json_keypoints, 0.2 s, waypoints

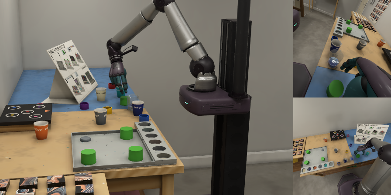R 401 -145 920, -25 7 -97, 26 96 0, 80, tips 15 -1 125, 24 94 126, 6 94 125, -10 40 66, -21 39 59. Base. Camera 686 1822 1399, -19 -95 -25, -98 19 1
{"arm": {"points": [430.4, -154.0, 1035.9, 387.5, -193.6, 919.8, 413.9, -97.0, 920.3], "thumb": [15.1, -1.0, 124.5], "index": [24.0, 94.0, 125.7], "middle": [6.1, 94.4, 125.4], "ring": [-9.6, 39.9, 66.1], "little": [-21.5, 38.8, 59.2]}, "base": [0.0, 0.0, 0.000]}

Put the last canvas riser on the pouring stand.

{"arm": {"points": [431.9, -154.0, 1011.9, 389.5, -190.6, 896.0, 413.7, -100.3, 896.3], "thumb": [15.1, 2.8, 124.6], "index": [24.0, 92.1, 125.8], "middle": [6.1, 90.9, 125.4], "ring": [-9.7, 40.1, 65.4], "little": [-21.1, 39.1, 58.4]}, "base": [-0.1, -0.2, 0.000]}
